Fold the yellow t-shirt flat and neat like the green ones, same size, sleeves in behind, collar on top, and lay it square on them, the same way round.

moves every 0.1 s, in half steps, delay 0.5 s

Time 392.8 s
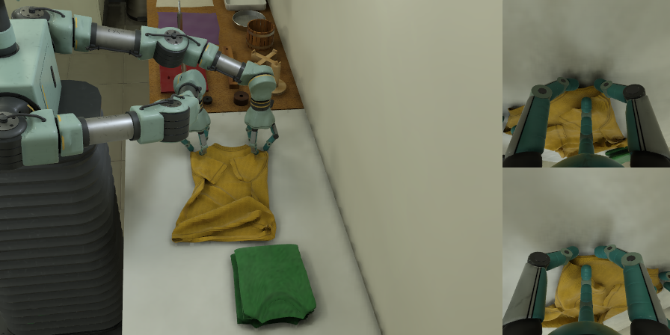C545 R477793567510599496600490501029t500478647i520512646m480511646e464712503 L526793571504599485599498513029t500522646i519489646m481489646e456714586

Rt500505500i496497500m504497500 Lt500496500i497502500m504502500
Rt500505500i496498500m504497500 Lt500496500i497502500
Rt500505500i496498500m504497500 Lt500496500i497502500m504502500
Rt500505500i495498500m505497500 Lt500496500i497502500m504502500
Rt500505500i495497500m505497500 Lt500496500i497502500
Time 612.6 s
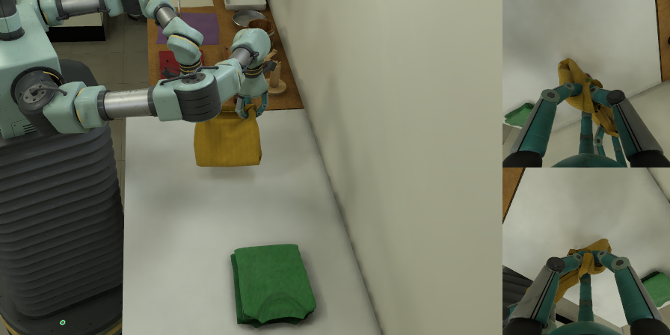C545 R516743556505600508534506406006t500495647i508509648m486507644e482676488 L481743554518598503493499600007t500504647i509490647m484492643e430683610

hold
hold
hold
L496496501
hold
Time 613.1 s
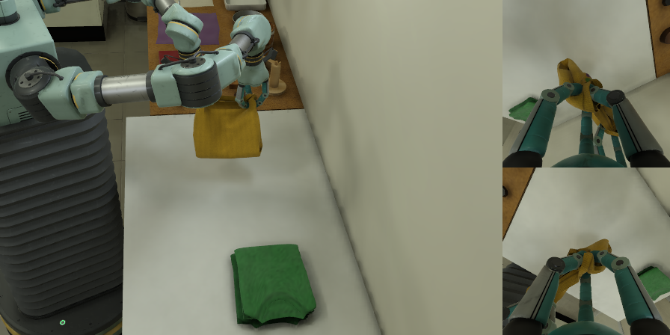C545 R516736556505600508534506406006t500495647i508509648m486507644e482671488 L481736554518598503493499600007t500504647i508490647m484492643e430678610

R497496503
R497496508 L495498507 B500499499
R495496515500498500500 L492496512500498500500 B500498496
R493496522 L492496521500496500500 B500497493
R492496529501496499500 L489496526500496500500 B499496491
R490496539501496499500 L487496533500496500500 B499494489
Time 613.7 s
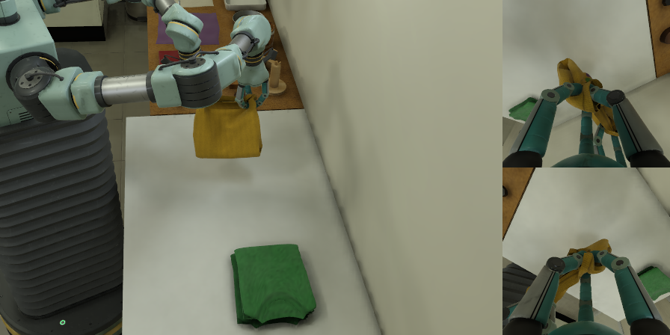C545 R516736556505600508534506406006t500495647i508509648m486507644e482670488 L481736554518598503493499600007t500504647i508490647m484492643e430678610

R487496548501494499500 L486496540500494500500 B499492486
R486496556500492500500 L485496546500492500500 B499491484
R485498563500492500500 L485498552500492500500 B499491482
R483496570500490500500 L483498559500492500500 B499490481
R480496576500490500500 L482498566500490500500 B499489479
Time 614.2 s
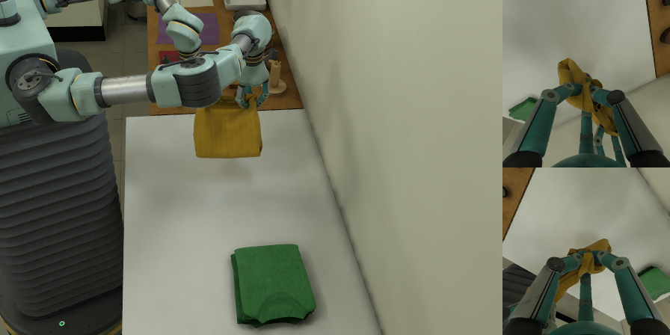C545 R516736556505600509533506406006t500495647i508509648m486507644e482670487 L481736554518598503493499600007t500504647i508490647m484492643e431678611

R480496581499490499500 L479496568500488500500 B499489478
R480496581500490497500 L477496570500490500500 B498488476
R478496585501490499500 L477496573500490500500 B498488476
R477496587501488499500 L479496574500490500500 B498487475
R478498588500488500500 L479496574500488500500 B499487475
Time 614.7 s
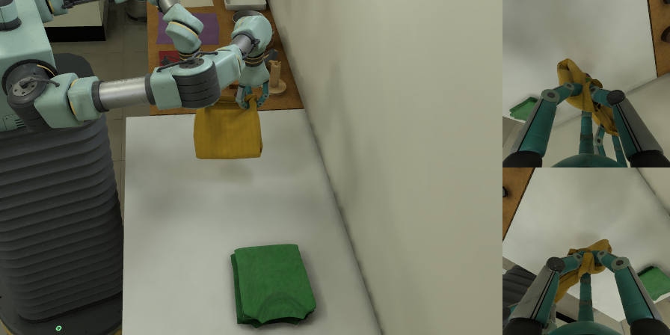C545 R516736556504600509534507406006t500495647i508509648m486507644e481671488 L482736553518598502493499600007t500504647i508490647m484492643e435678612

R479498590500488500500 L478498577500488500500 B498487475
R479498590500490500500 L479498574500488500500 B498487475
R478496588501490499500 L479498574501488501500 B498487476
R477496584500490497500 L477496570501490501500 B499488477
R481498577500490497500 L480496567501490501500 B499489478
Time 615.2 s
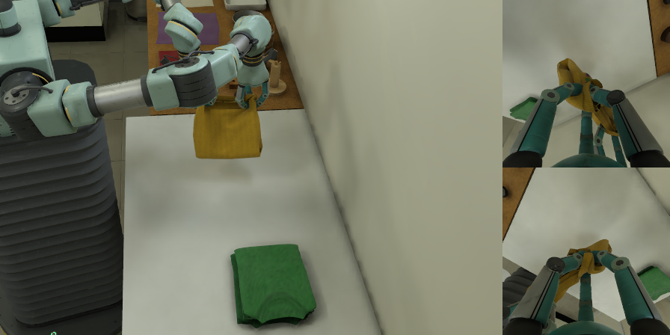C545 R516736555505600508534506406006t500495647i508509648m486507644e479671489 L481736553518598502493499600007t500504647i508490647m484492643e439677615

R481498574500490500500 L482496563500490500500 B499489478
R483498570500490500500 L483498559500490500500 B499490480
R483496562500492500500 L484498553500492500500 B499491482
R485496555500492497500 L485498549500492500500 B499492484
R487496548501494499500 L487496542500494500500 B499493486
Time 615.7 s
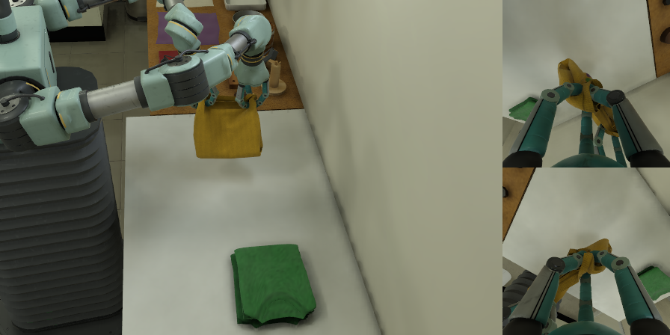C545 R516736556505600508533506406006t500495647i508509648m486507644e474673492 L481736553518598503493499600007t500504647i508490647m484492643e442677616

R488498541501494499500 L489496535500494500500 B499494489
R490498531 L489496526 B499495491
R491498522 L492498518 B500496493
R494498511499498499500 L494498511500498500500
R497498506 B500499498
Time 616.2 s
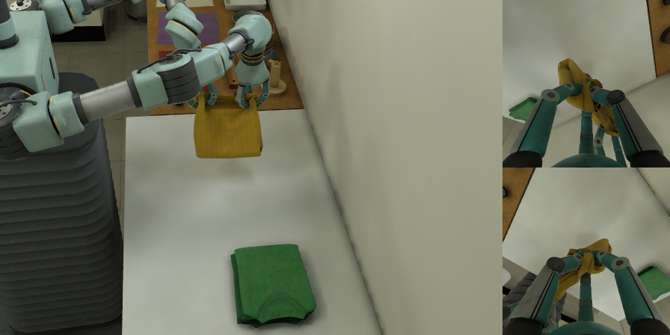C545 R516736556505600508534506406006t500495647i508509648m486507644e469674495 L481736554518598502493499600007t500504647i508490647m484492643e443678617

hold
hold
hold
L497496497
hold
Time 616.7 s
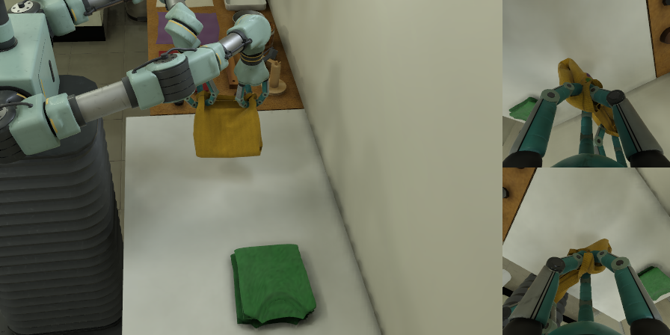C545 R516736557505600508534506406006t500495647i508509648m486507644e467676498 L481736554518598502492499600007t500504647i508490647m484492643e443678617

hold
hold
R496498496
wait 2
R501496499501500499500 L501498499501498499500
R504496502504498496500 L506498503504498499500
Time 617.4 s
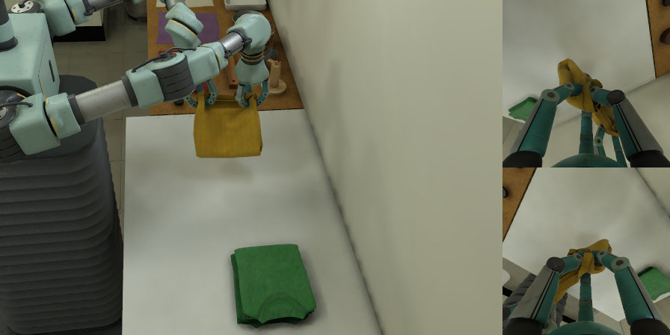C545 R516736557505600508534506406006t500495647i508509648m486507644e467676498 L481736554518598502492499600007t500504647i508490647m484492643e443678617

R508498506506498495500 L510498505509496498500
R511498509507496493500 L514496506509496498500
R514498509509496495500 L515496505510496496500
R515498511510496493500 L515496508510496496500
R515498513510496493500 L515498508513494496500
R516498515510496491500 L518498508513494496500
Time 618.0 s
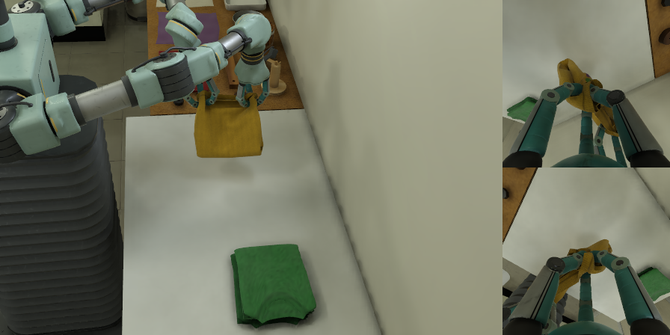C545 R517736558506599509535507406006t500495647i508509648m486507644e467676498 L482736555519598504491498600007t500504647i508490647m484492643e444677617

R516498515510496491500 L518498508513494496500
R518498513510496491500 L519498509511494498500
R516498512510496493500 L517496509511494498500
R515498513509494492500 L517496509511494498500
R514498512509496492500 L515496508510494496500
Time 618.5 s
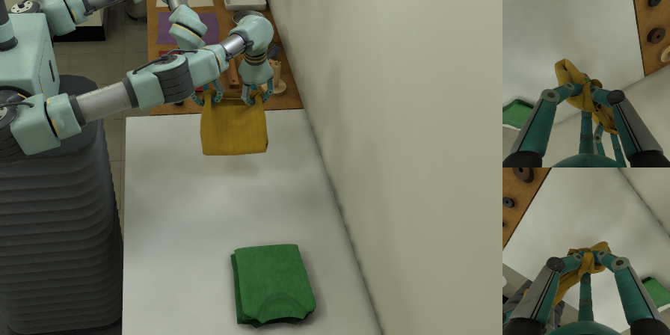C545 R521736561510598516538511408005t500495647i508509648m486506644e467678499 L486736558521597512487490599007t500504647i508490647m484492643e445675613

R512498510509496492500 L514498506510494496500
R511498509509498495500 L513498505510496496500
R508498506506498495500 L510498502509498498500
R503498503504498496500
L500496500
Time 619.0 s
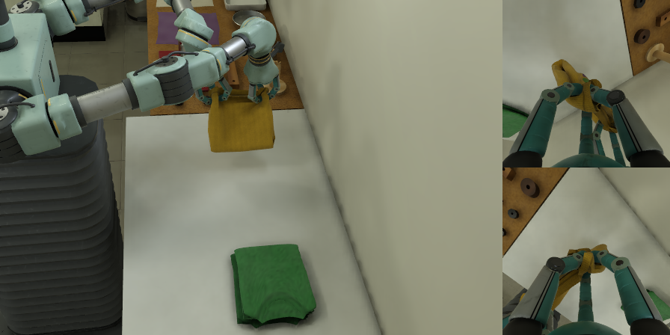C545 R526736566515596524542516411005t500495647i508509648m486506644e466681501 L491736560522595522483482597007t500504647i508490647m484492643e446672609

hold
hold
hold
hold
hold
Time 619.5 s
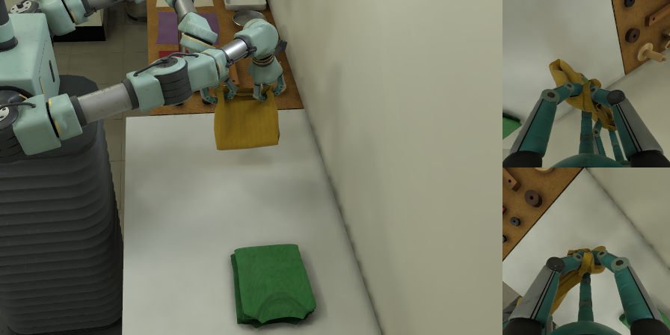C545 R529736568518594529544519412005t500495647i508509648m486506644e466682503 L494736562523593528480477595007t500504647i508490647m484492643e447671607

B500499500
B500494500
B500484500
B500472500
B500461500
B500452500
B500444501
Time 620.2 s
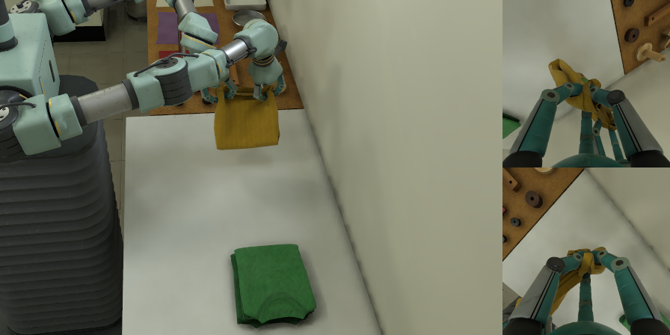C545 R529736568518594529544519412005t500495647i507509648m486506644e466682502 L494736562523593528480477595007t500504647i508490647m484492643e447671606

B499438501
B499433501
B500430500
B500429500
B500430500
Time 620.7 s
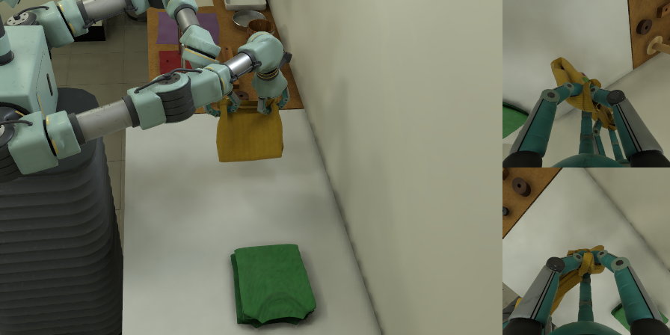C545 R532736547518594529544519412005t500495647i507509648m486506644e470682481 L498736541523593528480477595007t500504647i508490647m484492643e451671585

B500433501
B500438501
B500445500
B500453500
B500462500
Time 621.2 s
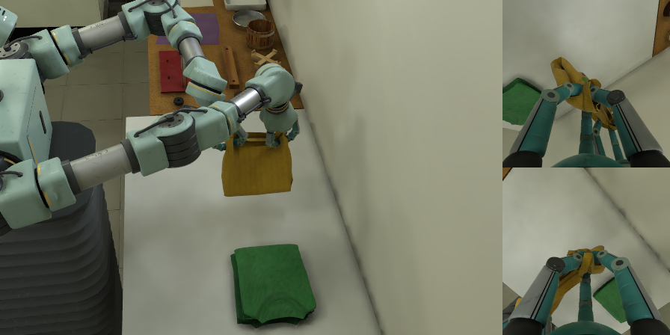C545 R538736513518594529544519412005t500495647i507509648m486506644e475682447 L503736507523593528480476595007t500504647i508490647m484492643e456671551

B499472500
B500484500
hold
L494498505
hold
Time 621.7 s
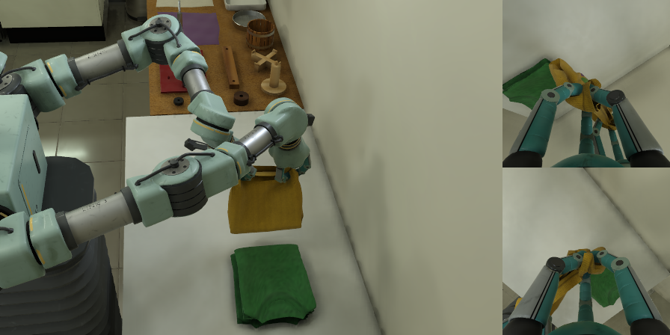C545 R542736486518594530545519413005t500495647i507509648m486506644e479682421 L507736480523593528480476595007t500504647i508490647m484492643e460671525

hold
hold
hold
R493496493 L497496494
hold
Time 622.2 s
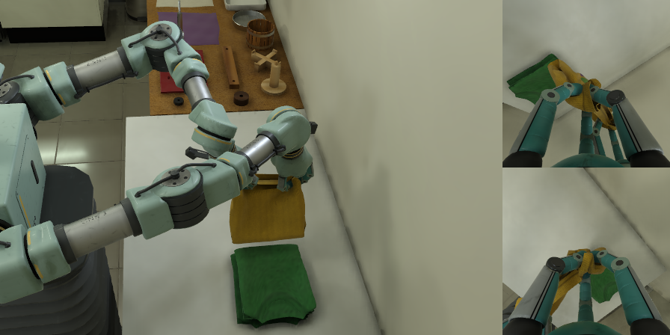C545 R542736484518594529545519413005t500495647i507509648m486506644e480682417 L508736477523593528480477595007t500504647i508490647m484492643e461671521

R493498498
L497498500
hold
hold
hold
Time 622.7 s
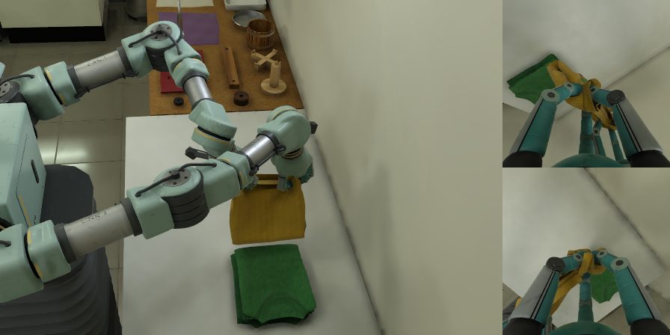C545 R542736483518594529545519413005t500495647i507509648m486506644e480682417 L508736476523593528480476595007t500504647i508490647m484492643e461671521

hold
hold
hold
hold
hold
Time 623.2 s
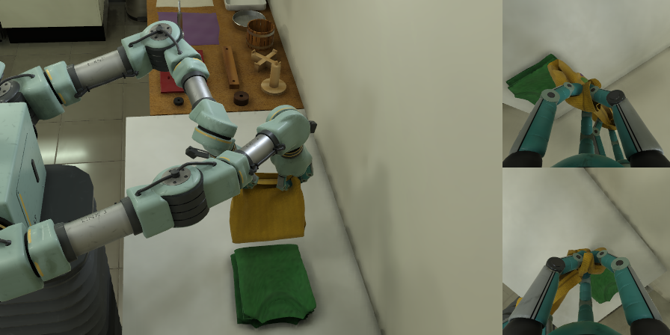C545 R542736483518594529545519413005t500495647i507509648m486506644e480682417 L508736477523593528480477595007t500504647i508490647m484492643e461671521

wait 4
R493502495 L496500498
R494508497 L496506498
R496516498503500500500 L497510500503500500500
R496520501 L497514500
R494522500 L497516500
R494522500 L497518500
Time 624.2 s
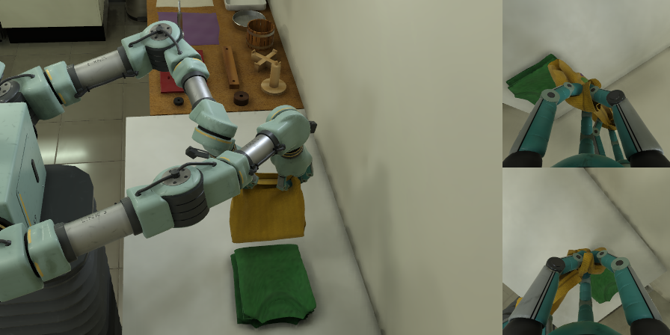C545 R542736483518594529545519413005t500495647i507509648m486506644e480682417 L508736477523593528480477595007t500504647i508490647m484492643e461671521

R494522500503502500500 L496518501503500500500
R496524501 L496516501
R496524501 L497516500
R494522500501500499500 L497516500503502500500
R494518500 L497514500
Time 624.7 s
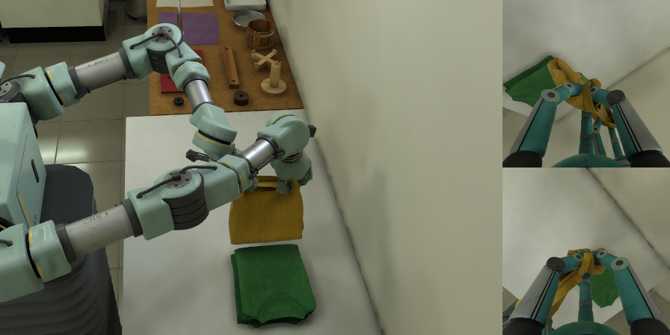C545 R542741484517594530545520413005t500495647i507509648m486506644e480685418 L508740477523593529480476595007t500504647i508490647m484492643e461674521

R494514497501500499500 L496510498
R494508497 L497504497
hold
hold
hold
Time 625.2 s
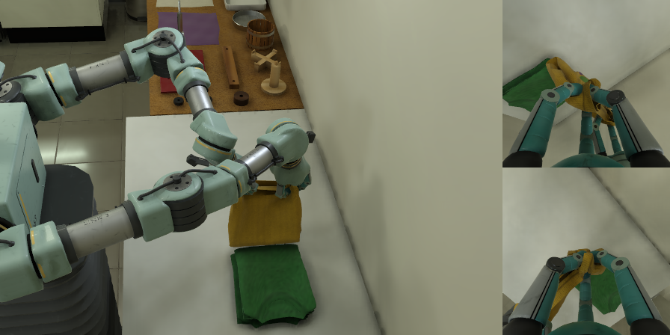C545 R543747486517593531544521413005t500495647i507509648m486506644e479689419 L508744479523592531480474594007t500504647i508490647m484492643e462676521

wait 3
R495500494 L496500496
R495504494 L496504496
R493508493 L497508494
R495510491 L497508494
R495512488 L497510494
R495512488 L498510491
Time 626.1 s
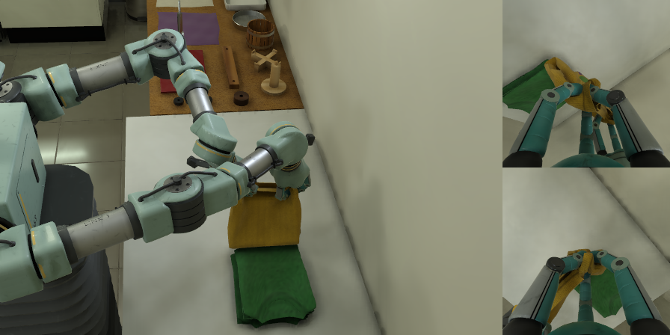C545 R543748486517593532544522413005t500495647i507509648m486506644e479690420 L508745479523592531480473594007t500504647i508490647m484492643e462677521

R496512487503500500500 L498512489501500501500
R498514483 L499514484
R499514479504500502500 L499514482
R500514473 L501516477501498501500
R501514472504500502500 L503516473503498503500
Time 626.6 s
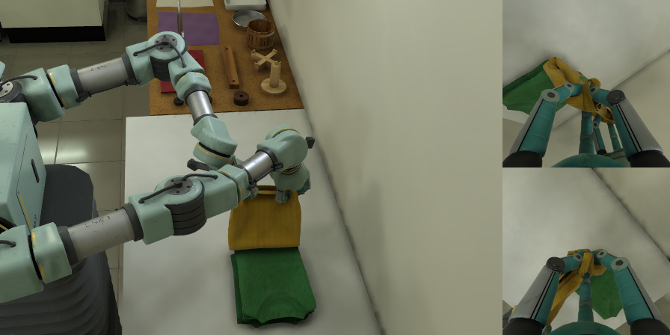C545 R543751486517593532544522413005t500495647i507509648m486506644e480692419 L509748478523592531480473594007t500504647i508490647m484492643e463678521

R500516467504500502500 L503516470
R503516465506498503500 L503516465503500503500
R503516462504498504500 L503516462
R504514461504498504500 L504516461503500503500
R502514460504500504500 L504516461
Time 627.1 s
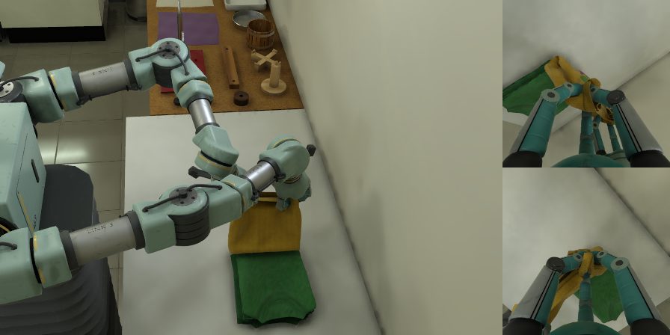C545 R544754482516593534544524413005t500495647i507509648m486506644e482694413 L510752475522592532480472594007t500504647i508490647m484492643e465681516

R503514459506500503500 L504516461503500503500
R503514459 L503518459
R504514461504500502500 L503516459504498502500
R503512462504498502500 L503516462
R503512465506498503500 L503516465504498502500
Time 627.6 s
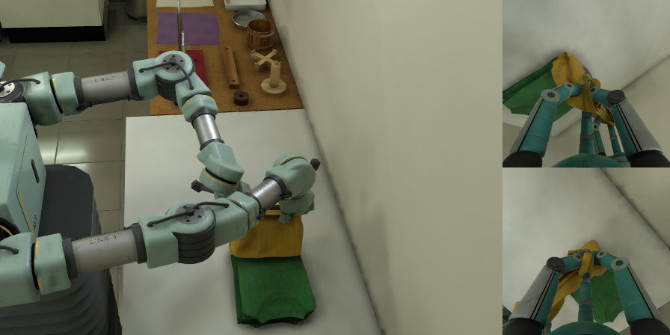C545 R546758475513592537544528415005t500495647i507509648m486506644e485696405 L512756467520592534480470593007t500504647i508490647m484492643e468684508

R501512466 L503516468
R500512470504500502500 L503514468503500503500
R501512472504500502500 L503514470
R501510475 L501512472
R501510475503500503500 L501512475501500501500
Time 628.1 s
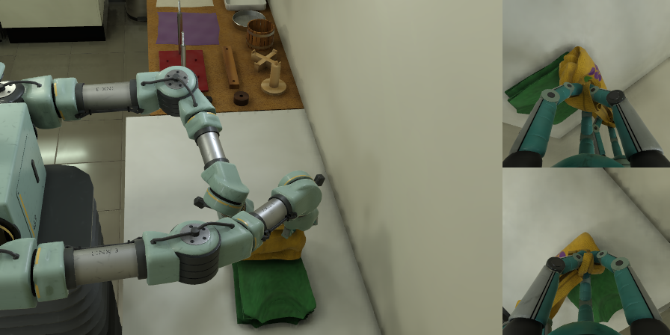C545 R547762467511591540544532416005t500495647i507509648m486506643e487699397 L513760459518591536480467592007t500504647i508490647m484492643e470687498

R499508479 L501510477
R499506482503500500500 L499510482
R498502489503500500500 L499504487
R496500493
hold
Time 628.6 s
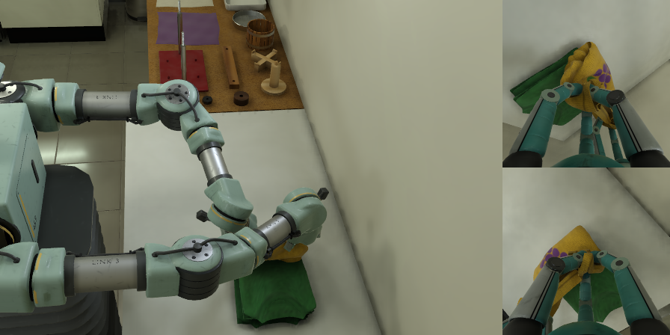C545 R549765461509590543544535417005t500495647i507509648m486506643e488702392 L515763453517591538480466592007t500504647i508490647m484492643e471690490

hold
hold
R496498496 L497500494
R496498490 L498502489501500501500
R498500483501500501500 L498504483
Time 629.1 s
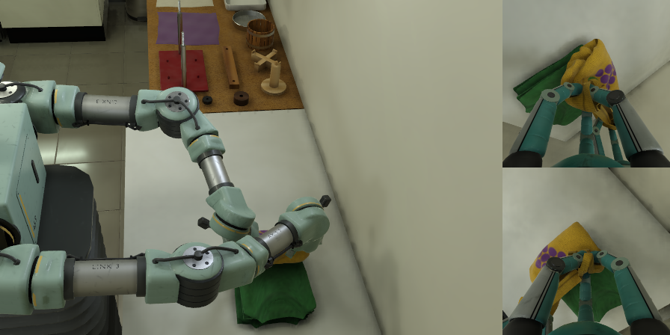C545 R549767458508589544543537418005t500495647i507509648m486506643e488703389 L515765451516591538480465592007t500504647i508490647m484492643e471691487

R498500480 L498504480
R499502479504500502500 L501504477
R501502477 L500504476501500501500
R501504475503498500500 L501506475
R500504473503498500500 L500506473
R500506473504500502500 L501506472
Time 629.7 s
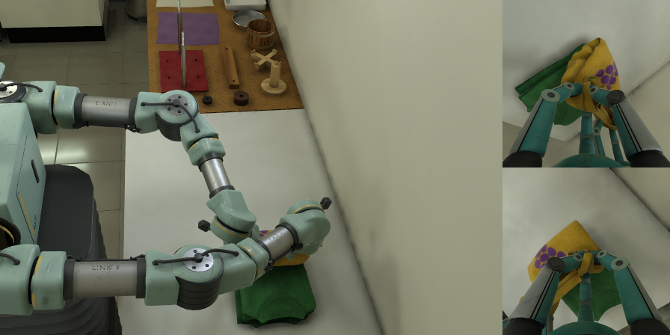C545 R550767456508589545543537418005t500495647i507509648m486506643e488703388 L516766449516591539480464591007t500504647i508490647m484492643e471692484

R500506473504500502500 L501506472501500501500
R500506473504500502500 L501508472
R500504473504500502500 L501508472
R501504472504500502500 L500508473
R501506475 L500508473501500501500
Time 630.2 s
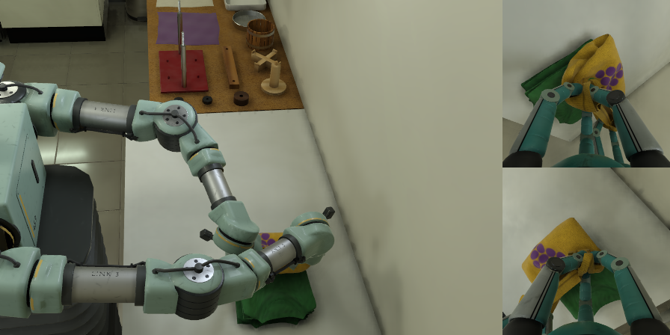C545 R551769451507588547544540419005t500495647i507509648m486506643e489705383 L517768443515591540480464591007t500504647i508490647m484492643e471694477

R500506476504498502500 L501508475
R498506477 L500508476
R499506479504500502500 L499506479
R499504482 L498506480500500503500
R498502483503500503500 L498504483
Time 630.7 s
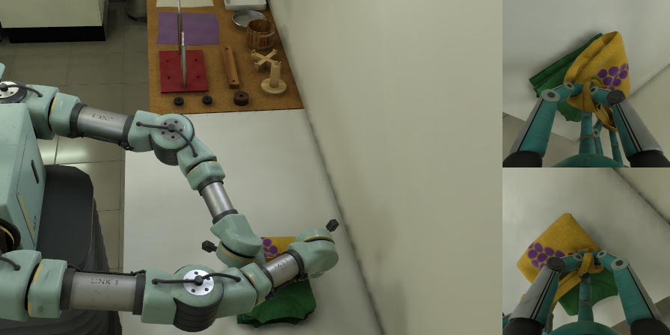C545 R552771445506586550543543421005t500495647i507509648m486506643e488707380 L518770437514590541480462591007t500504647i508490647m484492643e470697469

R496500487 L498502489
R495500491 L496500493
R494498497501500499500
R494496500
hold
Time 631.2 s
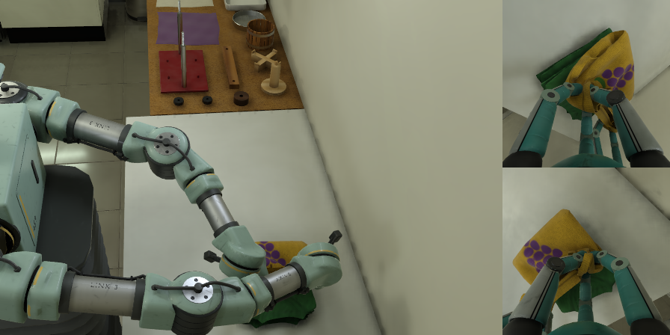C545 R553773440504585552543546422005t500495647i507509648m486506643e488709378 L519772432512590541481461590007t500504647i508490647m484492643e468700461

hold
hold
hold
hold
hold
